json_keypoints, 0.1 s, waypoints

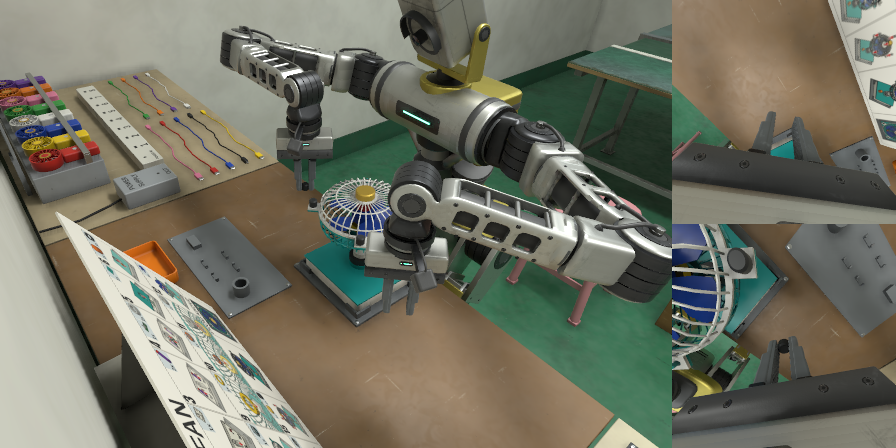R 306 -116 167, 0 0 -100, 84 -54 0, 15. L 395 263 181, 0 0 -100, 71 -70 0, 24. Base. Camera 780 585 718, -49 -61 -62, -79 61 2
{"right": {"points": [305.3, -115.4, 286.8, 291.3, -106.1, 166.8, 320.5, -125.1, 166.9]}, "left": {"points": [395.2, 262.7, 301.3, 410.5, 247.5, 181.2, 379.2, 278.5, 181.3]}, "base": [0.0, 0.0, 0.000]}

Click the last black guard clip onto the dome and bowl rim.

{"right": {"points": [255.4, -79.3, 325.8, 248.1, -73.1, 205.8, 263.8, -85.5, 205.8]}, "left": {"points": [395.2, 262.5, 301.2, 410.7, 247.4, 181.1, 378.9, 278.0, 181.3]}, "base": [-0.1, 0.0, 0.000]}
